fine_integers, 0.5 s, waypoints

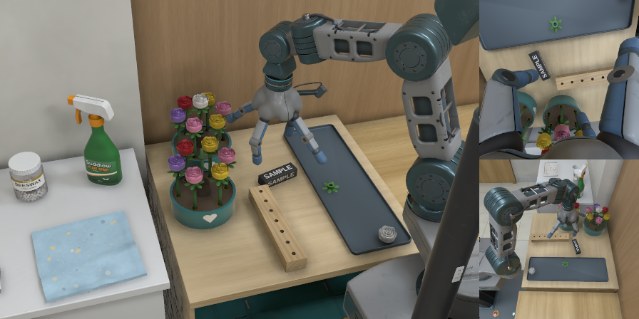R 513 218 170, 1 0 -100, -60 80 0, 108, tips 0 -62 158, 124 0 138, 0 66 158, -124 0 138. Base. Camera -561 643 1059, 74 -24 -63, -29 -96 2
51335,21801,16996,-9911,29758,-36,10806,0,-6153,15751,12419,0,13798,0,6553,15781,-12383,0,13790,0,0,0

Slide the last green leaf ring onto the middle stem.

50633,10559,10304,-7140,30574,17,6482,0,-3799,15757,12440,0,13833,0,4362,15787,-12412,0,13763,-2,1,0
